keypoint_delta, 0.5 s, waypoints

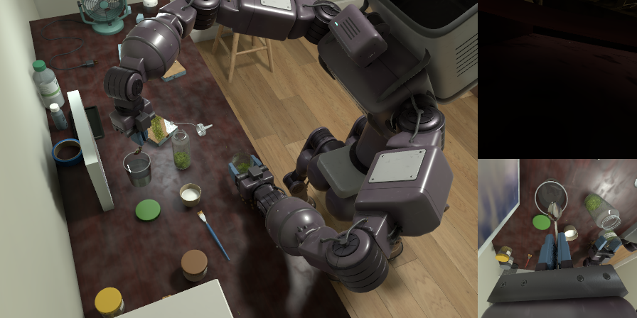R -219 811 711, 8 100 -6, 61 -1 79, 7. L 60 966 747, -46 14 88, -89 -1 -46, 63. Camera 1015, 4 78 62, 100 -5 0

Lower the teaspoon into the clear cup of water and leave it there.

R488533506514497496505497485 L500500500472500486527500514
